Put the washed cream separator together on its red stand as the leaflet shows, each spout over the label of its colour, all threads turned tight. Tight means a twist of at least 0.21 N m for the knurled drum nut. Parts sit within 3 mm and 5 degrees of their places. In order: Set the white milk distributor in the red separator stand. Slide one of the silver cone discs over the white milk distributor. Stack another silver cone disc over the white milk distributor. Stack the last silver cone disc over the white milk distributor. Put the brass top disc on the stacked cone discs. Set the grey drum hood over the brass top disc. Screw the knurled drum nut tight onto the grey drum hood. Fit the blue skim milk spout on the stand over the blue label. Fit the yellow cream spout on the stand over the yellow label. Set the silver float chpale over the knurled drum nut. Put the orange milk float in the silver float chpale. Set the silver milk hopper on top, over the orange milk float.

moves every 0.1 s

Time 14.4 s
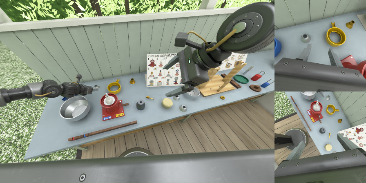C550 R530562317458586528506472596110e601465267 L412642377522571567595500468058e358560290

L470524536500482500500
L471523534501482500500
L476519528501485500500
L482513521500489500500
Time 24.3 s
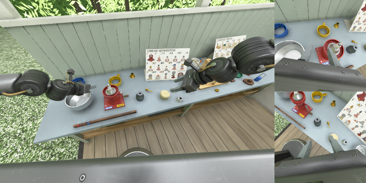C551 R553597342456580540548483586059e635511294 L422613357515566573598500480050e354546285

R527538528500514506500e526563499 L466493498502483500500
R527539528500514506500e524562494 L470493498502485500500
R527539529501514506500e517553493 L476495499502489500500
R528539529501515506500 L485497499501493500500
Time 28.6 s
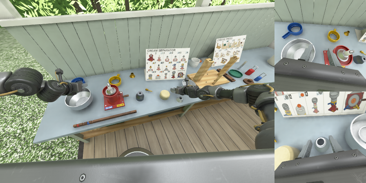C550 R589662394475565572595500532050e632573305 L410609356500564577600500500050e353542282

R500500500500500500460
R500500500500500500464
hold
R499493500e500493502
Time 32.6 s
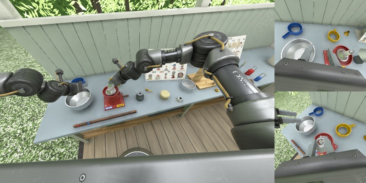C550 R456606362431564533544500590028e563541336 L410610356500564577600500500050e352543282

R474511511
R486518506
R496523503
R501524501e496515501
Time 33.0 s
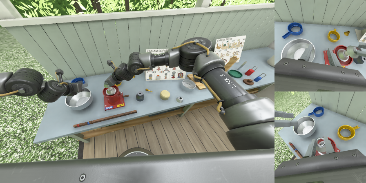C550 R448612365432565533544500590028e556547336 L411610356500564577600500500050e353543282

R501525500
R500524499
R499522499
R500517500
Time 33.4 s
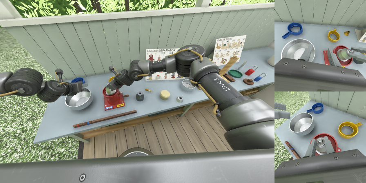C550 R448622365432565533544500590028e554553336 L410610356500564577600500500050e353543282

R501513500
R501510500
R500506500
hold
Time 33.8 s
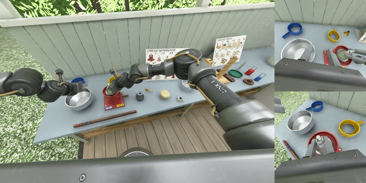C550 R448626365431565533544500590028e554557335 L410610356500564577600500500050e353543282

hold
R500500500500500500530
hold
hold
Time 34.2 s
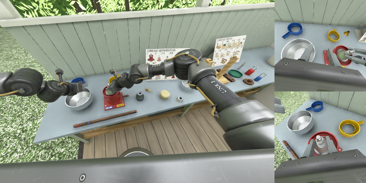C550 R448626365431565533544500590045e554557335 L410610356500564577600500500050e353543282

hold
hold
hold
R502498499
R508491496
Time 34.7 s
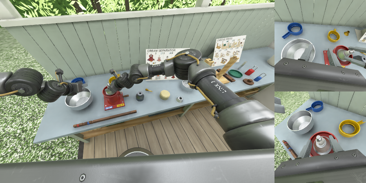C550 R448626365431565533544500590058e554557335 L410610356500564577600500500050e353543282

R516482493
R528474490500502500500
R540473490500505500500
R550481492500509500500e542480500
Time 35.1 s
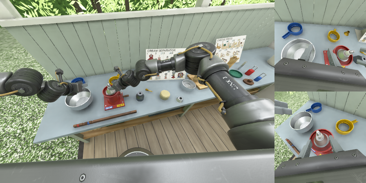C550 R459617361433564536547500588058e565549336 L410610356500564577600500500050e353543282

R555492496499512500500e543488498
R558499498499514500500e543493496
R558501499500515500500e541496494
R559501499500516500500e540495491
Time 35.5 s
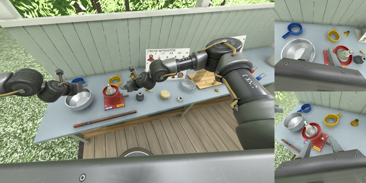C550 R482615360440564548562500578058e583546335 L410610356500564577600500500050e353543282

R560502498500516500500e539497491
R559503498500515500500e538497489
R559506498500515499500
R558508499500516499500
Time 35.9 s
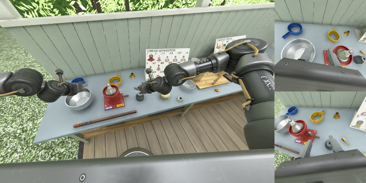C550 R506616359452564560578500563058e599544330 L410610356500564577600500500050e353543282

R559510499500516500500
R558513498500516500500e534507484
R559516498500516500500e534507483
R557519498500516500500e533513480
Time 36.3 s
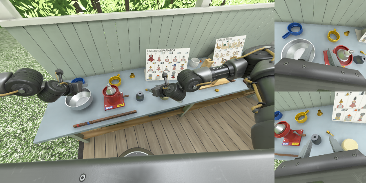C550 R531621358467564569590500543058e614547323 L410610356500564577600500500050e353543282

R555521498499516500500e534519477
R555523497500516499500e535524473
R554525497500516499500e536528470
R554528497500515500500e536529463
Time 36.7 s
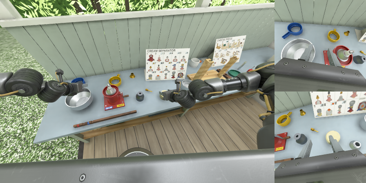C550 R553631357483565575598500522058e628557312 L410610356500564577600500500050e353543282

R552527497500515500500e533528462
R552526497501515500500e528525463
R552526497501515500500
R553527497500515500500
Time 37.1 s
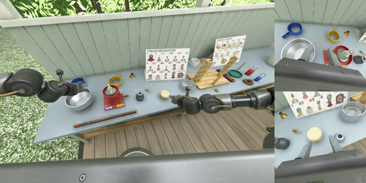C550 R575642356500564576600500500058e640567297 L410610356500564577600500500050e352543282

R549526497500515500500
R541521498501512500500
R532516498501509500500
R517508499500505500500
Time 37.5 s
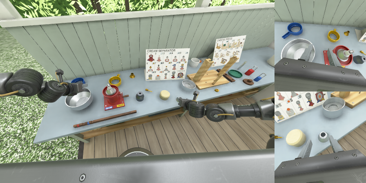C550 R593651355513564576599500483058e644571290 L410610356500564577600500500050e352543282

hold
hold
hold
hold
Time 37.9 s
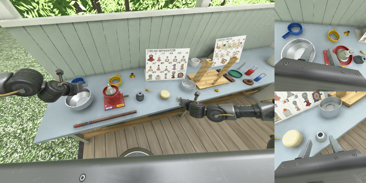C550 R594652354514564575598500481058e644571290 L410610356500564577600500500050e353543282

R501506508
R502513516
R503519522
R503520523
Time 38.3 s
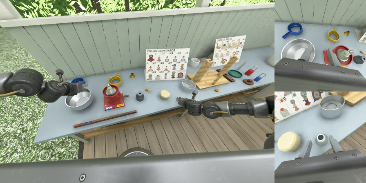C550 R595658361514564575598500481058e642573292 L410610356500564577600500500050e353543282

R504518521e489506513
R503514516
R502507509
hold
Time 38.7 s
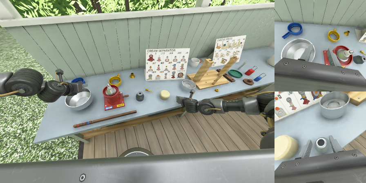C550 R596662367514564575598500481058e638575296 L410610356500564577600500500050e353543282

R500500500
hold
R500500500501500500460
R500500499501500500460
R500500499500500499460
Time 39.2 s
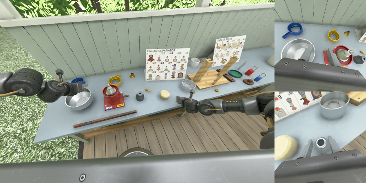C550 R596662367514564576598500481044e638575296 L410610356500564577600500500050e353543282

R500500500500500500460
R500500500500500500470
R500500500
R500498500
